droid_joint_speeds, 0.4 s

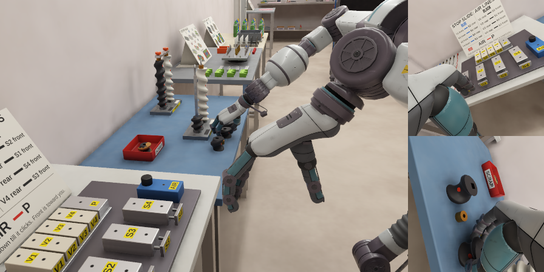R joints 104 92 -111 109 19 -29 37, 580 -645 29, 16 -47 -87, 94 33 -1, 40, tips 22 27 153, 34 85 155, 9 90 155. L joints 75 87 -37 139 66 -75 54, 543 345 329, 0 0 -100, -100 0 0, 119, tips 22 14 152, 30 -130 154, 6 -130 154. Torso joints 421. Base. Camera 650 850 664, 2 -92 -40, -100 0 -4

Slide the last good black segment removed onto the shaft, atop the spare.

[0.01, 0.04, 0.06, 0.04, 0.12, -0.03, -0.13, 0.80, 0.000, 0.004, 0.000, 0.000, -0.004, 0.000, 0.000, -0.007, 0.000, 0.00, 0.01, 0.00, 0.00, 0.00, 0.01, 0.00, 0.00, 0.000, 0.000, 0.000, 0.000, 0.000, 0.000, 0.000, 0.000, 0.000, 0.000, 0.000, 0.000, 0.000]
